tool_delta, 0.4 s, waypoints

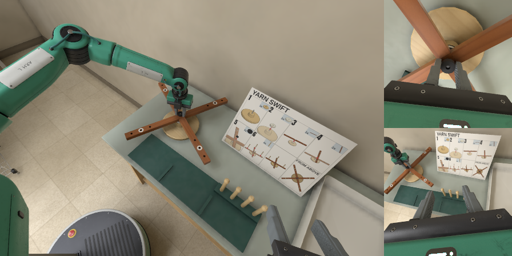R 162 287 35, 24 64 73, 95 0 -30, 56. L -34 678 566, -1 100 -2, 97 0 -26, 27. Base. Camera 779, 3 82 58, 100 -4 0

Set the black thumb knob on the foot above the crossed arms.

R500500500 L500500501500501609473 B500500500
